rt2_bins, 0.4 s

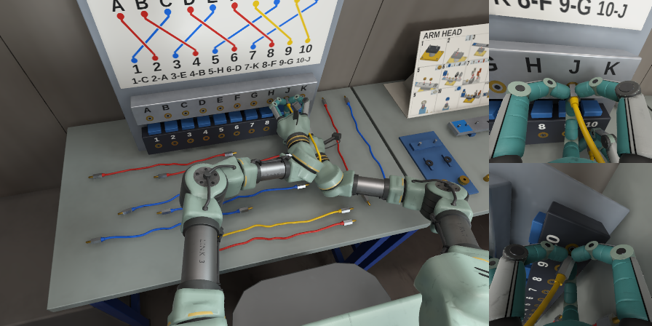R 698 -179 922, 99 12 -7, -8 10 -99, 8, tips 0 -13 131, 10 5 131, -11 7 131. L 700 -129 1044, 99 -11 -2, -8 -81 57, 9, tips 0 15 131, 9 -4 130, -11 -5 131. Base. Camera 74 168 1698, 55 -16 -82, -23 -97 3

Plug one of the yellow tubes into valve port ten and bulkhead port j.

0 113 129 129 128 128 128 255 128 128 128 128 128 128 128 128 128 128 128 128 128 128 128 255 128 128 128 128 128 128 128 128 128 128 128 128
